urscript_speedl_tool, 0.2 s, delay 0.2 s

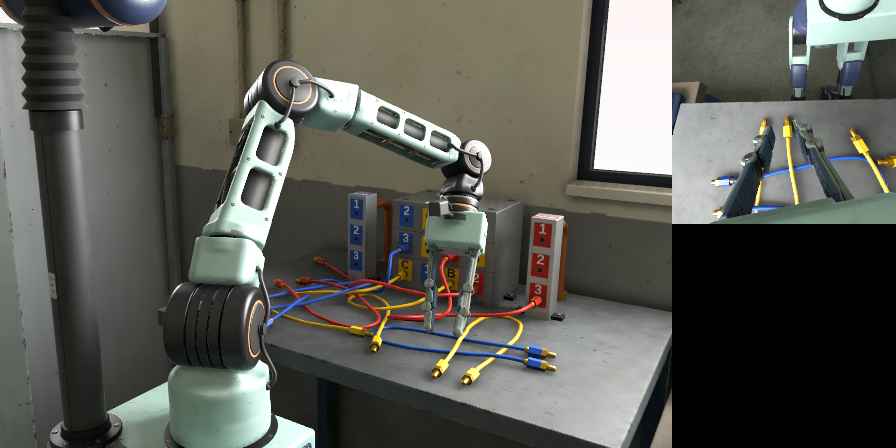R 178 387 975, -17 86 -47, -94 0 34, 34. Base. Camera 474, 0 23 97, 100 0 0

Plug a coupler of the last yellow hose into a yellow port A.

speedl(in_tool([0.001, -0.004, 0.017, -0.05, 0.00, 0.09]), a=5)
rq_move(193)
set_base([0.000, 0.000, 0.00])
